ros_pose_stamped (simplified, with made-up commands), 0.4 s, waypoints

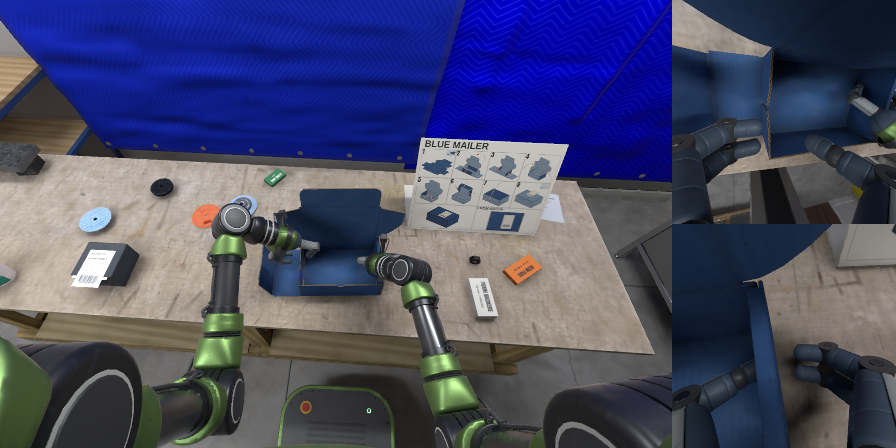R 540 -114 916, 56 -11 -82, -4 -99 10, 24, tips 0 -24 130, 12 18 130, -12 17 130. L 478 120 1023, 7 -29 -95, 3 -95 30, 41, tips 0 29 129, 12 -29 131, -12 -30 132. Base. Head 3 57. Camera 98 4 1792, 54 3 -84, 5 -100 0
right_pose: {position: {x: 0.5398, y: -0.1136, z: 0.9160}, orientation: {x: 0.953, y: -0.005, z: 0.296, w: 0.055}}
right_gripper: {position: 0.0242}
right_thumb: {thumb_x: 0.0000, thumb_y: -0.0238, thumb_z: 0.1298}
right_index: {index_x: 0.0115, index_y: 0.0177, index_z: 0.1302}
right_middle: {middle_x: -0.0115, middle_y: 0.0173, middle_z: 0.1304}
left_pose: {position: {x: 0.4781, y: 0.1202, z: 1.0231}, orientation: {x: 0.988, y: 0.018, z: 0.034, w: 0.150}}
left_gripper: {position: 0.0415}
left_thumb: {thumb_x: 0.0000, thumb_y: 0.0292, thumb_z: 0.1293}
left_index: {index_x: 0.0115, index_y: -0.0287, index_z: 0.1308}
left_middle: {middle_x: -0.0115, middle_y: -0.0300, middle_z: 0.1316}
base: {forward: 0.0000, left: 0.0000, turn_left: 0.000}
head: {pan: 0.050, tilt: 1.000}

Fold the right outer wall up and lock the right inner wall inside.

right_pose: {position: {x: 0.5390, y: -0.1141, z: 0.9027}, orientation: {x: 0.946, y: -0.006, z: 0.317, w: 0.064}}
right_gripper: {position: 0.0177}
right_thumb: {thumb_x: 0.0000, thumb_y: -0.0240, thumb_z: 0.1296}
right_index: {index_x: 0.0115, index_y: 0.0108, index_z: 0.1302}
right_middle: {middle_x: -0.0115, middle_y: 0.0094, middle_z: 0.1304}
left_pose: {position: {x: 0.4534, y: 0.2277, z: 1.0133}, orientation: {x: 0.995, y: 0.018, z: 0.053, w: 0.088}}
left_gripper: {position: 0.0401}
left_thumb: {thumb_x: 0.0000, thumb_y: 0.0290, thumb_z: 0.1293}
left_index: {index_x: 0.0115, index_y: -0.0277, index_z: 0.1305}
left_middle: {middle_x: -0.0115, middle_y: -0.0277, middle_z: 0.1302}
base: {forward: 0.0002, left: 0.0000, turn_left: 0.000}
